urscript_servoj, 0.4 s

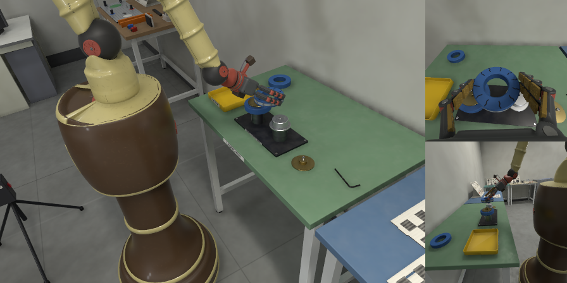R joints 20 -19 90 86 122 38 23, 568 -39 176, 74 29 -60, 37 -93 1, 109. Torso joints 386. Base. Camera 220 -1014 782, 9 78 -62, 97 -20 -11
servoj([0.3463, -0.3264, 1.5727, 1.5048, 2.1328, 0.6673, 0.4037])
rq_move(45)
set_torso([0.386])
set_base([0.000, 0.000, 0.0000])

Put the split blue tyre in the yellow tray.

servoj([0.1665, -0.3798, 1.5821, 1.5876, 2.1169, 0.7085, 0.3675])
rq_move(63)
set_base([0.000, 0.000, 0.0001])
